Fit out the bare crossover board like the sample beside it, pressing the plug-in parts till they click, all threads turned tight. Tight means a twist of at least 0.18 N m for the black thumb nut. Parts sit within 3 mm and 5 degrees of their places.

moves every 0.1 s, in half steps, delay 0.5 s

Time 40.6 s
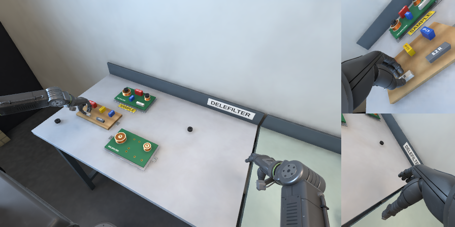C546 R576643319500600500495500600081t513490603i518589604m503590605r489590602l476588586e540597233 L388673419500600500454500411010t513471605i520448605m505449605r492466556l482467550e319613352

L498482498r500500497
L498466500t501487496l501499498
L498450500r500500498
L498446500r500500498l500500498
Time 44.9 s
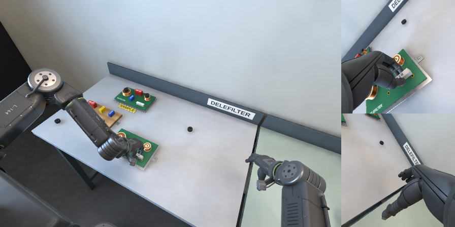C546 R576644319500600500495500600081t513490603i518589604m503590605r489590602l476588586e540596233 L467668350498600498452498412008t513470605i520449605m506449605r492465547l482465543e399590367

hold
hold
hold
L496502499t503478491i499510497m499512495r499499501
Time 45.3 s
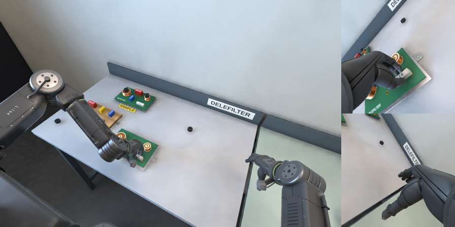C546 R576644319500600500495500600081t513490603i518589604m503590605r489590602l476588586e540596233 L467670350498600499452498412008t513470605i520449605m506449605r492465547l482465543e400591367

L496504499t505467482i497516494m498517491
L496508499t506464478i497518492m498519489
L498512500t505464478
L498516498m497519489r500500499
L498518498m498519490
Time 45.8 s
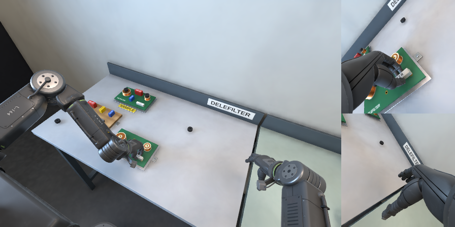C546 R576644319500600500495500600081t513490603i518589604m503590605r489590602l476588586e540596233 L467671350498600499452498412008t513470605i520449605m506449605r492465547l482465543e400592367

L497520497i495516493
L496522499
hold
hold
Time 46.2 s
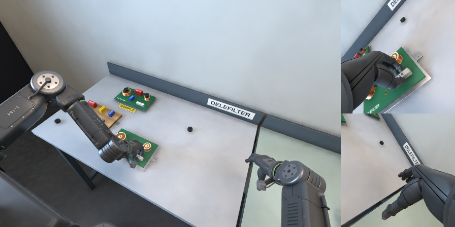C546 R576644319500600500495500600081t513490603i518589604m503590605r489590602l476588586e540596233 L467672350498600499452498412006t513469604i522450605m505450605r491464548l482465543e400592367

hold
Li496517492
hold
hold
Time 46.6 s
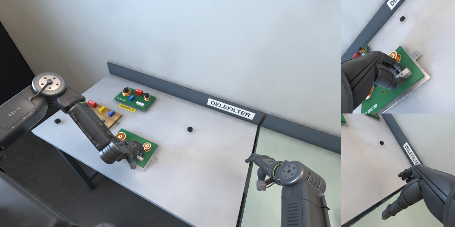C546 R576644319500600500495500600081t513490603i518589604m503590605r489590602l476588586e540596233 L467673350498600499452499412006t513469604i521450605m506450605r491464547l482465543e400594367

L498510500t503480492i498509497m499510496
L496506499t501500500i501500500m500501500
L496504499t500501500i501499500m500499500
L497500497t500501500i501498500m500498500
Lt500501500i500498500m500498500
L497494497t500502500i500497500m500497500
L496480499t500507499i500494500m500494500r500500501l500501502
L496464501500502500500t500506500i499494500r500502505l500502503e492470498
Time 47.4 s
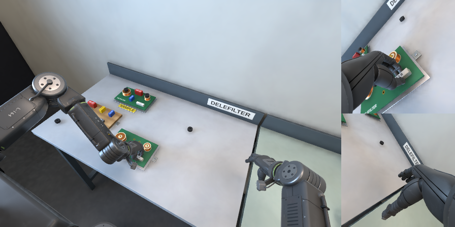C546 R576644319500600500495500600081t513490603i518589604m503590605r489590602l476588586e540596233 L467673350498600499452499412008t513470604i520449605m506450605r491464547l482465543e400594368

L492454508500506500500i499497500m499498500r500501504l501502505e482460500
L485454519500514500500t500504500i499498500m499498500l500500503e467448503
L470460544500528500500t500505500i500498500m500497500r500502503l500500503e431452513
L451468571500546500500t500504500r500502503e395458519
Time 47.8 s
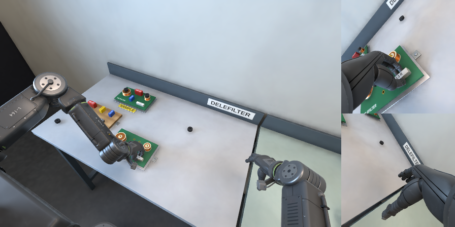C546 R576644319500600500495500600081t513490603i518589604m503590605r489590602l476588586e540596233 L467674350498600499452498412013t513472605i521446605m506447605r491464547l482465543e400594368

L430476601498566498500r500501504e347468523
L413480622498580498500r500500502l501500501e320482517
L407484631498586498500r500499501e316504508
L405488630498586498500e343508495
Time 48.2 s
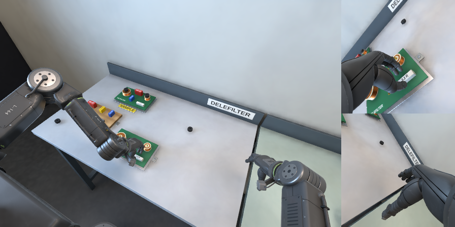C546 R576644319500600500495500600081t513490603i518589604m503590605r489590602l476588586e540597233 L466668351498600499450498414023t513478604i520441605m505442605r491465551l482467547e398589368

L413490624500582498500l500500501e381510490
L422490618503576497500e406532491
L431490614503570495500e423560495
L427492615501572494500e439584499
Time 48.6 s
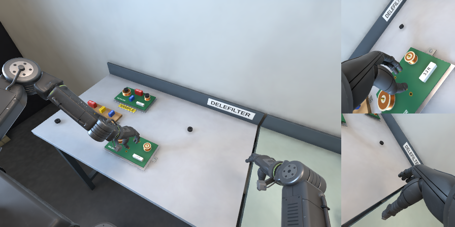C546 R576644319500600500495500600081t513490603i518589604m503590605r489590602l476588586e540596233 L458664364497600499427497432030t513482604i520439605m506439605r491467555l482467549e378583371

L417496623499580496500
L412496626499586496500
L416496618499584496500
L428496601499572494500
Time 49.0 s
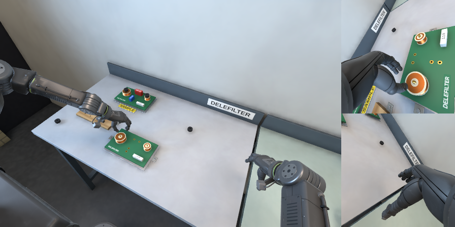C546 R576643319500600500495500600081t513490603i518589604m503590605r489590602l476588586e540596233 L445663381496600498406496465030t513482604i520439605m506439605r491466555l482467550e357584370

L446496576499556496500
L462498551498538498500
L478498526500522500500
hold
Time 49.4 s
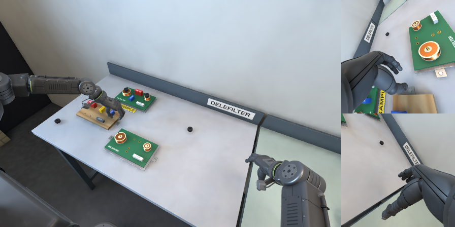C546 R576643319500600500495500600081t513490603i518589604m503590605r489590602l476588586e540596233 L432662403497600500400497508030t513482604i520439605m506439605r491466555l482467550e349597370

L495498503502504500500
hold
hold
L498500498
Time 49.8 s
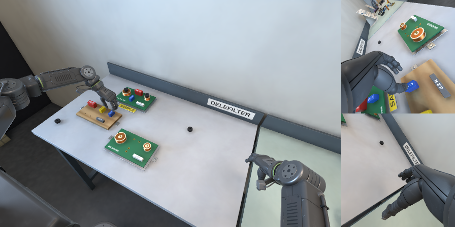C546 R576644319500600500495500600081t513490603i518589604m503590605r489590602l476588586e540596233 L423662417500600499408500540030t513482604i520439605m506439605r491466555l482467550e357604372

L498506498500502500500
L499518496500504500500
L501536496t500495500i500503500m500504500
L500554498e520524500
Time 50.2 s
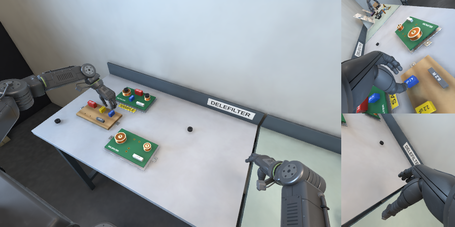C546 R576644319500600500495500600081t513490603i518589604m503590605r489590602l476588586e540596232 L422661419500600500410500544030t513482604i520439605m506439605r491466555l482467550e359605373

L500560498i500503500m500504500
L498558498t500496500i500503500m500504500
L498544498t500496500i500503500m500504500
Li500503500m500504500
Lt500496500i500503500m500505500
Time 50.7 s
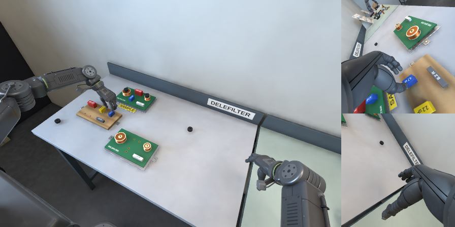C546 R576644319500600500495500600081t513490603i518589604m503590605r489590602l476588586e540596233 L422665418500600500411500546027t513480604i520441605m506441605r491466555l482467550e360606373

Lt500501500i500503500m500505500
Li500503501m499500500
Li500503501
L496492499i500504500
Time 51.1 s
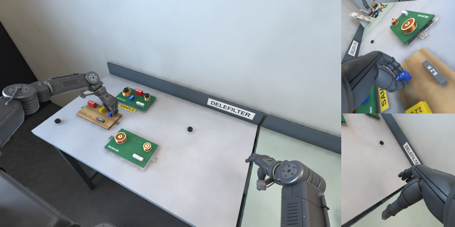C546 R576644319500600500495500600081t513490603i518589604m503590605r489590602l476588586e540597233 L422673418500600499411500546017t513475604i520444605m506446605r491466555l482467550e363610373

L496476499i500506500m500499500
L496458499t500497500i500502500m500501500
L498448498t501492498i499503499m500503499r500500499l501500499
L498450498t501487496i498504497m500505498r500500497l500500498
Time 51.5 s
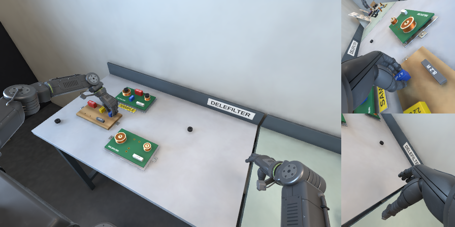C546 R576644319500600500495500600081t513490603i518589604m503590605r489590602l476588586e540597233 L422674418500600500411500546016t513476605i520447605m505448605r491466555l482467550e363611373

Lt502487496i498506497m500505498l501500498
Li499507498m500506498l501500498
Lt501489497i499508498r500500498l501500498
Lr500500498
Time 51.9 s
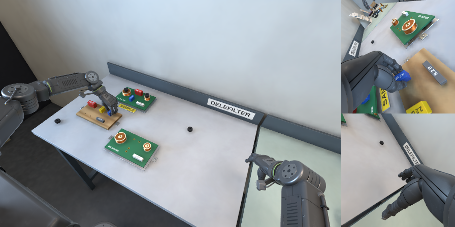C546 R576644319500600500495500600081t513490603i518589604m503590605r489590602l476588586e540597233 L422670419500600500411500546015t512477605i521450606m505448605r491466555l482467550e362610373

Lr500500498l500500498
hold
L502492492m500505498r500500498l500500498
L507484479500500498500
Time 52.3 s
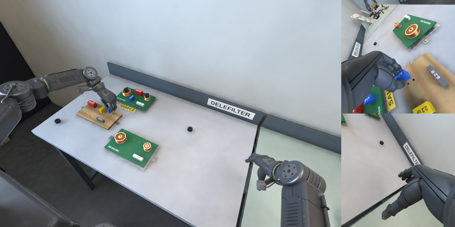C546 R576644319500600500495500600081t513490603i518589604m503590605r489590602l476588586e540597233 L422665418500600500411500546013t513474604i520449606m505449605r492466553l482467548e361607373

L520474457e474478496
L535468426r500499498l500499498e461468493
L554466395501498496500e459468493
L570468364501498496500e463464492
L583474342501498494500
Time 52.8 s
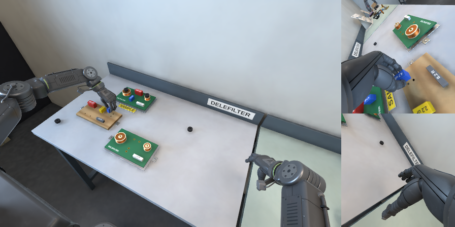C546 R576644319500600500495500600081t513490603i518589604m503590605r489590602l476588586e540597233 L422665418500600500411500546012t513475604i520450606m505449605r492467550l482467545e361607373

L588482327501498494500
L591490324499496494500r500499500l500499500
L588500327e534470506
L578512343499498494500
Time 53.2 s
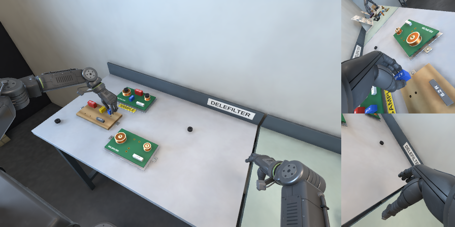C546 R576644319500600500495500600081t513490603i518589604m503590605r489590602l476588586e540597232 L427661410500600500411500546012t513475604i520450606m506449605r492466548l482466543e355603372

L563528373499498496500
L545540408r499499499
L526550446
L510546474498500498500
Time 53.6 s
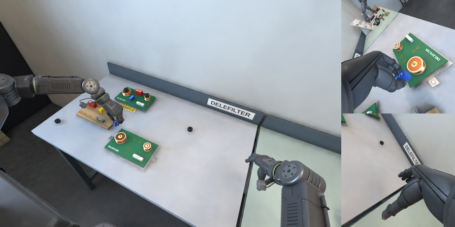C546 R576644319500600500495500600081t513490603i518589604m503590605r489590602l476588586e540596233 L440658386502600502410501544012t513475604i520450606m506449605r492466547l482465543e352598371

L502532490
hold
hold
hold
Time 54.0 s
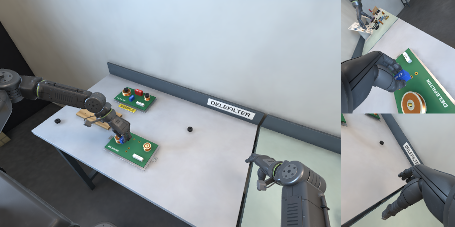C546 R576644319500600500495500600081t513490603i518589604m503590605r489590602l476588586e540597233 L451662365504600502410503543012t513475604i520450606m506449605r492465547l482465543e359595372

hold
hold
L498502500500498498500
L498506500500496498500
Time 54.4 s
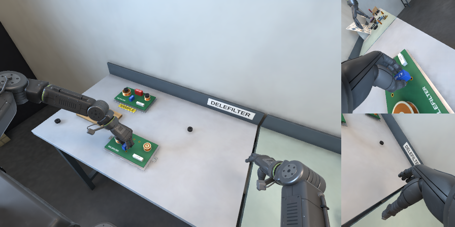C546 R576644319500600500495500600081t513490603i518589604m503590605r489590602l476588586e540597233 L453667362505600501410504543012t513475604i520450606m506449605r491464547l481465543e362597373

L498508498
L498510498500498498500
L498510498
L498510500
hold
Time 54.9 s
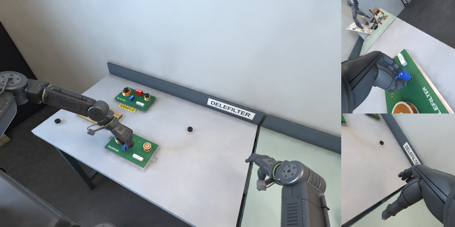C546 R576644319500600500495500600081t513490603i518589604m503590605r489590602l476588586e540597233 L453668362505600501409504542012t513475604i520450606m506449605r491464547l481465543e362597373

L496504499
hold
L496502499
hold
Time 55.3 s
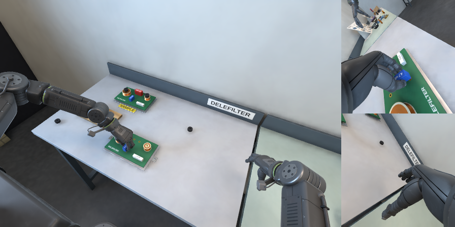C546 R576644319500600500495500600081t513490603i518589604m503590605r489590602l476588586e540597233 L453670361506600502409505541012t513475604i520450606m506449605r491464547l481465543e362598373

hold
L498502500t503479493i498511496m499510496r500500501
L498504500t505468484i497517492m499515492l501501501
L498508500t506464481i496519491m499517491
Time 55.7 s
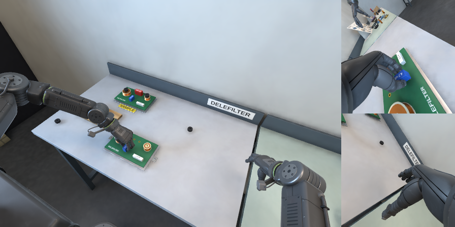C546 R576644319500600500495500600081t513490603i518589604m503590605r489590602l476588586e540597233 L453670361506600502409505541012t513475604i520450606m506449605r491464547l481465543e362599373

L496512499t506464480i496520491m499518490l501500500
L497516497i494519491r500499499l500500499e506504501
L497518497t505462479i492516492m502515492e506504501
L497520497i494517492
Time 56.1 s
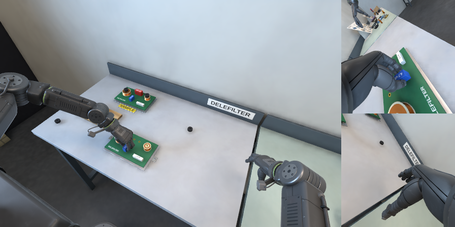C546 R576644319500600500495500600081t513490603i518589604m503590605r489590602l476588586e540597233 L453670362506600502409505541012t513474604i520450606m505449605r491464547l481465543e362599373

L496524499
hold
Li497520491m500516492
hold
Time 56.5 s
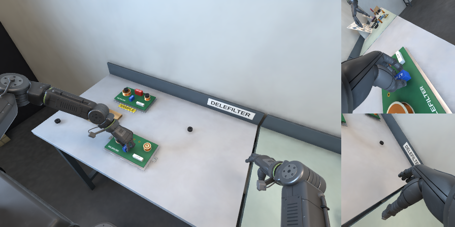C546 R576644319500600500495500600081t513490603i518589604m503590605r489590602l476588586e540597233 L453671362506600502409505541010t513475604i523452605m502451604r491464547l482465543e362599373

hold
hold
L498510502t505471488i497515494m505513494
L498506502t502490497i499505498m502504498
